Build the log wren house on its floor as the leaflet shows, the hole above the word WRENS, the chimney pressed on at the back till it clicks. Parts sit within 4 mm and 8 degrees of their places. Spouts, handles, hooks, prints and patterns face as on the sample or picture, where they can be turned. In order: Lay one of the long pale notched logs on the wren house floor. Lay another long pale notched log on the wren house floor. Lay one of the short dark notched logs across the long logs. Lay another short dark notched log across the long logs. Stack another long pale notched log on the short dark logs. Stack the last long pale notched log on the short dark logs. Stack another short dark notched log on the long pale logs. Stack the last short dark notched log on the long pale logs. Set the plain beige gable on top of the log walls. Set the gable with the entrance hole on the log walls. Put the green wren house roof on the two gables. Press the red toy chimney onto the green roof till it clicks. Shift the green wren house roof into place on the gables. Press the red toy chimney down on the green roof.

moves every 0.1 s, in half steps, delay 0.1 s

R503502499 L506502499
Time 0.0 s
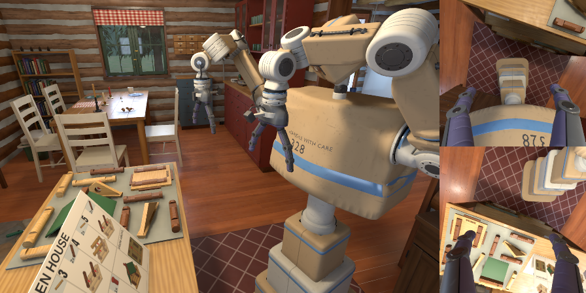C524 R482579474500600500554500416126t500426646i500574647e515508520 L532576397500600500446500584126t500575646i500426647e582506368

R504498500 L506500499
R506490499e506482494 L506492499e503488507
R506480499e509468494 L504482500e503476507
R503470499e509458494 L504470500e505464508
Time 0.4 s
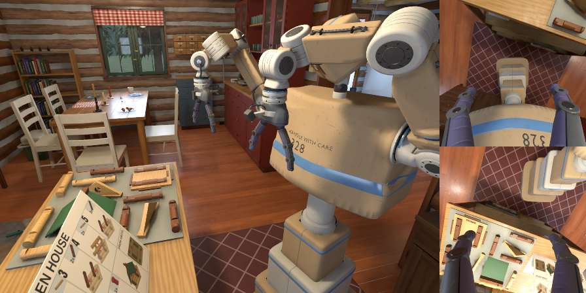C524 R482577474500600500554500416126t500426646i500574647e515507519 L532574397500600500446500584126t500575646i500426647e582506368

R503462499e509452494 L504462498e505458510
R503452499e513446491 L504454498e509452513
R506446499e514444490 L506448499e509450515
R506452499e510448492 L504452500e507452512
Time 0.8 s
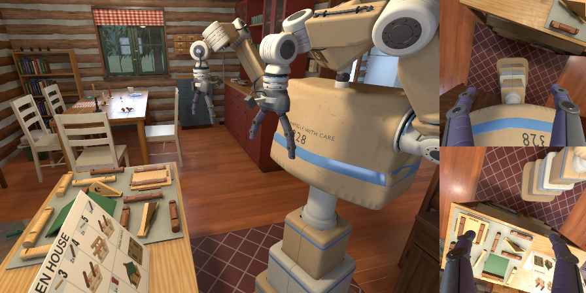C524 R482567474500600500554500416126t500426646i500574647e518495518 L532564397500600500446500584126t500575646i500426647e584495369

R504458498e504450493 L504458500e502454508
R503460499e503452495 L503462499e501454506
R503456499e504450493 L504460498e503452507
R503456499e506450494 L506458499e505452508
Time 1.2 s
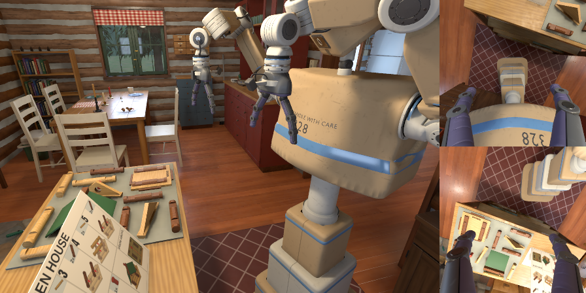C524 R482558474500600500554500416126t500426646i500574647e518485518 L532555397500600500446500584126t500575646i500426647e584485370

R506456499e506450494 L506456499e505454508
R506458499e503450495 L506458499e503454507
R506458499e503450495 L506458499e500454507
R503456499e504450493 L504458500e502454508
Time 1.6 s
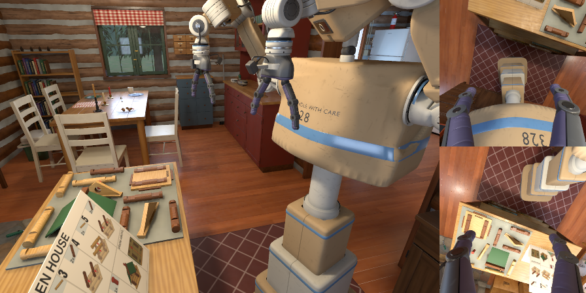C524 R482550474500600500555500416126t500426646i500574647e519478518 L532547397500600500445500584126t500575646i500426647e584479370

R503458499e503452495 L503460499e502454508
R503458499e503452495 L506460499e503454507
R506460499e503452495 L506460499e501454506
R506456499e504452493 L506458499e503454507
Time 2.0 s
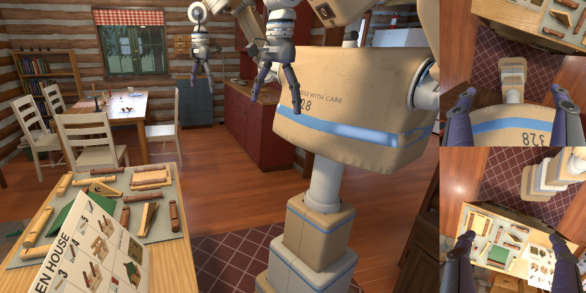C524 R482541474500600500554500416126t500426646i500574647e519469517 L532537397500600500446500584126t500575646i500426647e585469370

R506456499e504452493 L506458499e502454508
R503456499e504450493 L506458499e502454508
R503458499e503452495 L506460499e503454507
R504460500e503454495 L504460498e503456507
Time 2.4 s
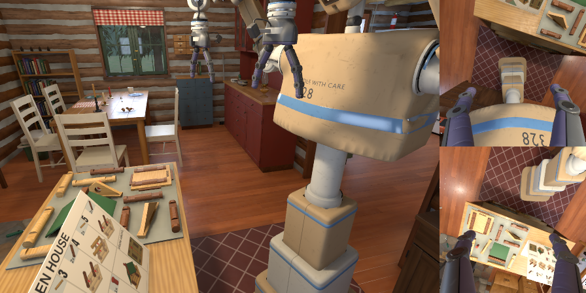C524 R482530474500600500554500416126t500426646i500574647e520457517 L532527397500600500446500584126t500575646i500426647e585458370

R506462499e503454495 L504462498e501456506
R506468499e499456497 L504470500e499458502
R504478498e498464496 L504480500e497466501
R504490500e500480496 L506490499e501480503
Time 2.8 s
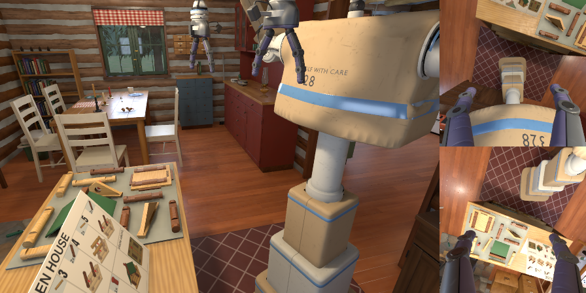C524 R482524474500600500554500416126t500426646i500574647e520450517 L532521397500600500446500584126t500575646i500426647e585451370

R504498500
hold
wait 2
R504500498 B500500499
B501499494
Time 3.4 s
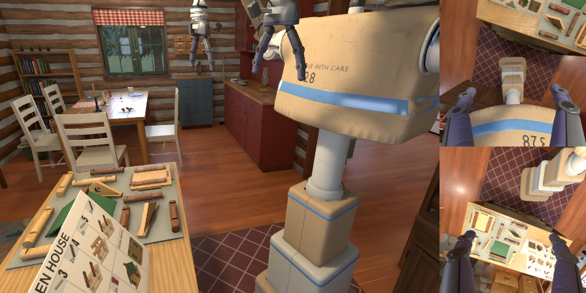C524 R482523475500600500554500416126t500426646i500574647e520448518 L532520397500600500446500584126t500575646i500426647e585449369

B502497486
B504495475
B505493465
B506491455
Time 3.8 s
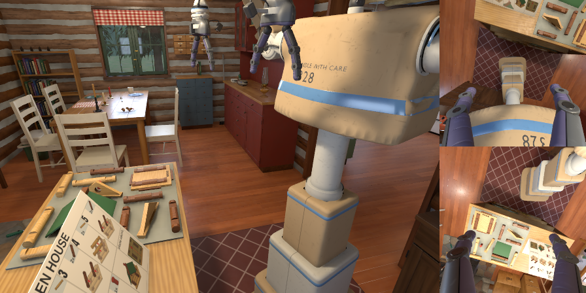C524 R483523479500600500551500414126t500426646i500574647e522448520 L530520400500600500449500586126t500575646i500426647e581449370

B507489446
B508488439
B509486432
B510485427
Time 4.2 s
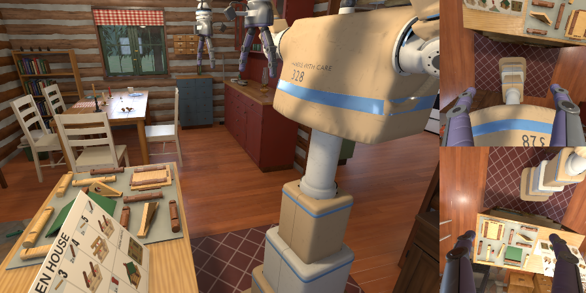C524 R486523497500600500538500408126t500426646i500574647e531448532 L520520412500600500462500592126t500575646i500426647e567449375

B510483420
B511483417
B511482414
B511483415
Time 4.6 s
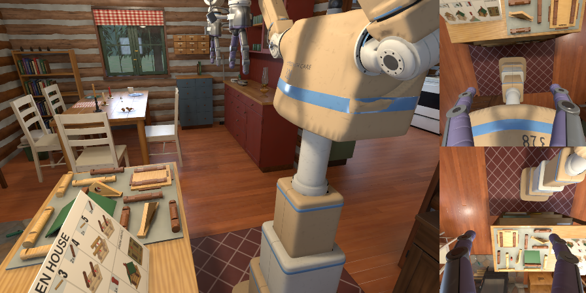C524 R495523523500600500517500401126t500426646i500574647e547448547 L511520432500600500483500599126t500575646i500426647e548449386

B511482414
B511482416
B510483419
B510484422
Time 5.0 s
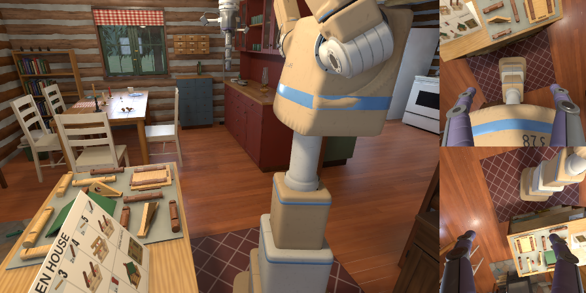C524 R512523547500600500493500400126t500426646i500574647e568448559 L505520456500600500507500600126t500575646i500426647e530449402

B510485427
B509487435
B508488442
B506490450
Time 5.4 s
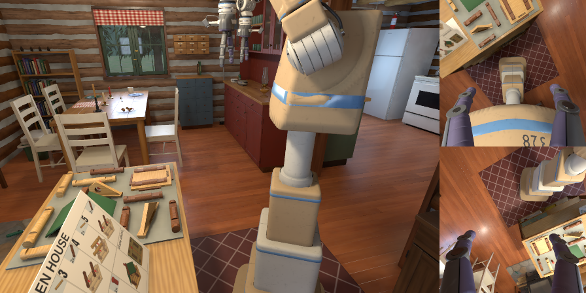C524 R531523565500600499472500404126t500426646i500574647e588448564 L505520477500600500528500596126t500575646i500426647e519449418

B505492459
B504494470
B503496481
B502498490
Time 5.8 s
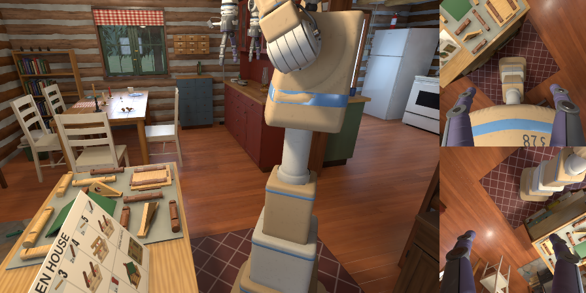C524 R544523573500600500461500408126t500426646i500574647e600448566 L507520489500600500539500592126t500575646i500426647e513449429

B501500493
B503500488
B506500478
B509500467
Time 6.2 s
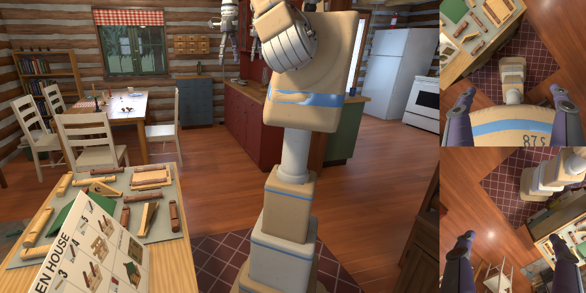C524 R546523574500600500458500409126t500426646i500574647e603448565 L507520491500600500542500591126t500575646i500426647e512449432

B511500457
B513500448
B516500438
B518499431
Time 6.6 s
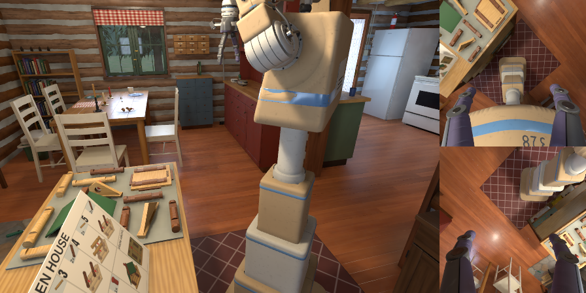C524 R556523579500600500448500415126t500426646i500574647e611448563 L508520501500600500552500585126t500575646i500426647e506449441

B519499424
B520499421
B521499416
B521499416
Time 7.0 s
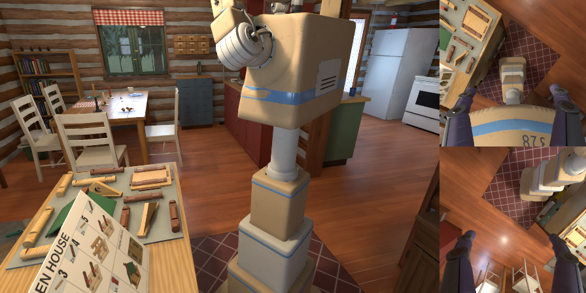C524 R575523583500600500431500428126t500426646i500574647e625448556 L511520516500600500569500572126t500575646i500426647e497449459

B521499416
B522499416
B521499420
B520499422
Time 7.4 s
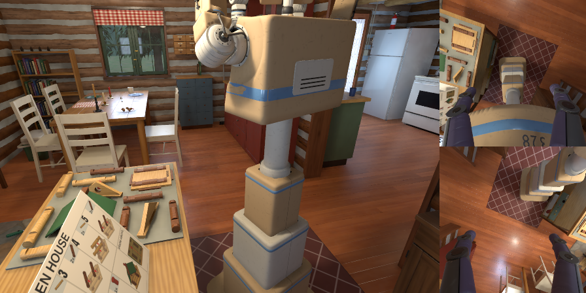C524 R597523583500600500416500446126t500426646i500574647e639448544 L519520533500600500584500554126t500575646i500426647e491449481

B518499427
B517499433
B515500441
B513500450
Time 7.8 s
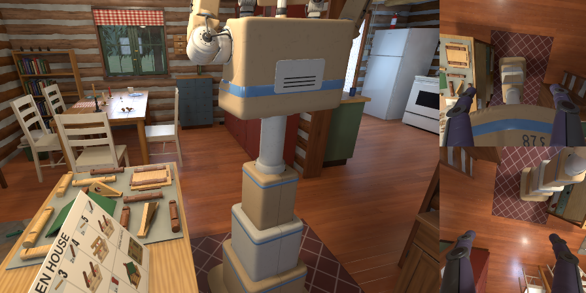C524 R615523579500600500406500465126t500426646i500574647e649448532 L529520546500600500594500535126t500575646i500426647e491449501

B510500460
B507500471
B505500481
hold
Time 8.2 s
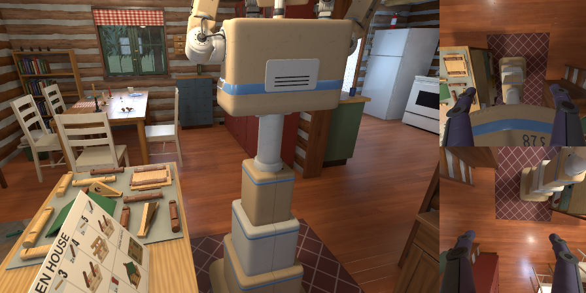C524 R625523574500600500403500476126t500426646i500574647e653448524 L536520553500600500597500524126t500575646i500426647e492449512

hold
hold
hold
B500504500
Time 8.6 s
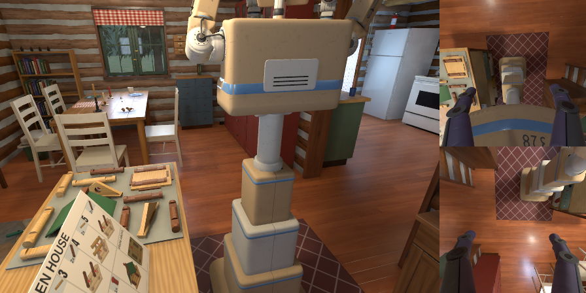C524 R626523574500600500403500478126t500426646i500574647e654448523 L537520553500600500598500522126t500575646i500426647e492449513

B500517501
B500532503
B500542504
B500543504
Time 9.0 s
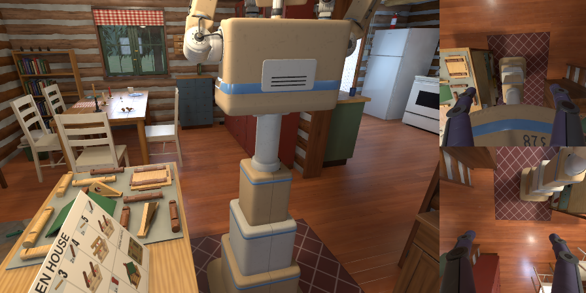C524 R619523573499600500403499477126t500426646i500574647e642448522 L530520552499600500597501523126t500575646i500426647e480448511

B500533504
B500517502
hold
hold
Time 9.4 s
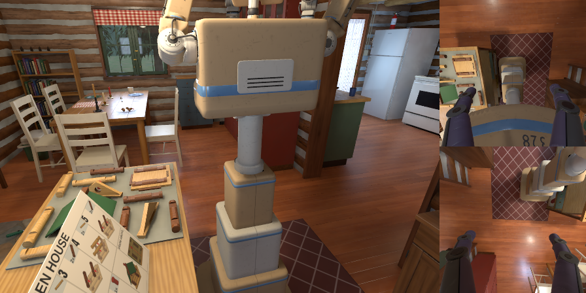C524 R602522570501600500403501476126t500426646i500574647e634448520 L513520548501600500597499524126t500575646i500426647e473449508

hold
hold
hold
hold
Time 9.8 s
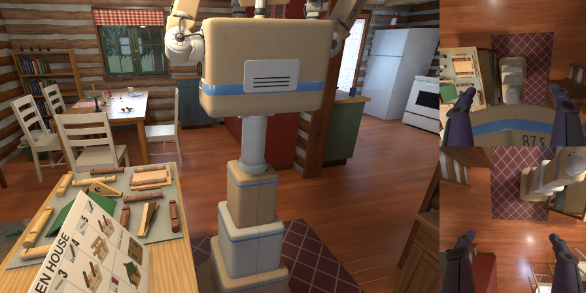C524 R608524571499600500403499477126t500426646i500574647e634448520 L519520549499600500597501523126t500575646i500426647e473449508

hold
hold
hold
hold
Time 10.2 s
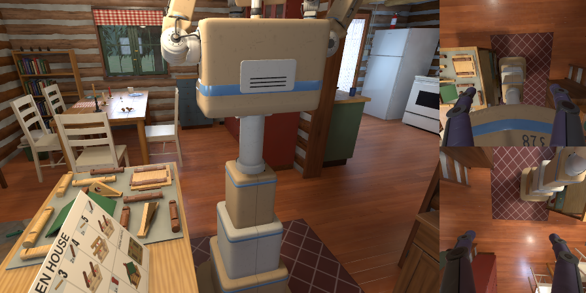C524 R606523570500600500403500477126t500426646i500574647e634448520 L517520549500600500597500523126t500575646i500426647e474449508

hold
L493504496499500497500
L495506497499500494500
L500510500497498493500
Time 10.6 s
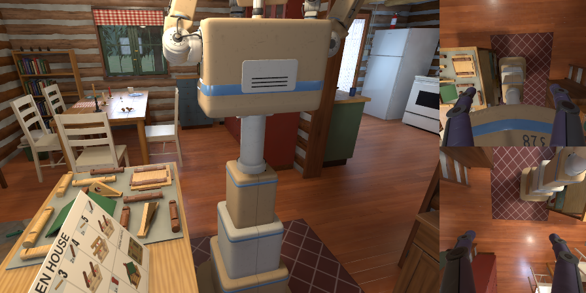C524 R606523570500600500403500477126t500426646i500574647e634448520 L517520549501600500597500523126t500575646i500426647e473449509

L502512504495498490500
L501516506494496484500
L500518507493496481500
L499520509492494478500
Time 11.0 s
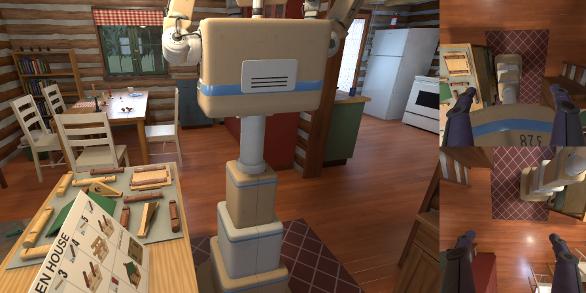C524 R607523570500600500403500477126t500426646i500574647e634448520 L518522550510599496596492526126t500575646i500426647e466452514

L498524511490492475500
L499526513488488471500
L499530516484486469500
L497532519484482466500
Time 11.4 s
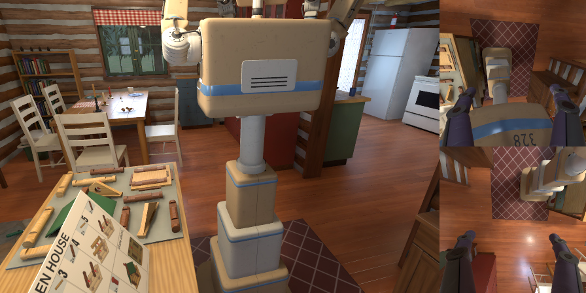C524 R606523570500600500403500477126t500426646i500574647e634448520 L519526553525596490593479531126t500575646i500426647e457458520

L494536520485478464500
L489542524483472463500
L484544528480468461500
L478552531477462462500
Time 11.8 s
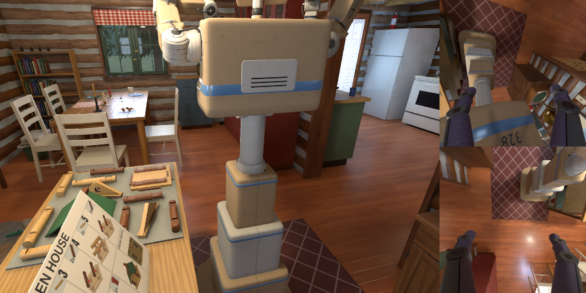C524 R606523570500600500403500477126t500426646i500574647e634448520 L519533558549586485579463548126t500575646i500426647e441472527

L469556530476458463500
L459566531473452464500
L447574530471448464500
L435586527468442468500e418622454
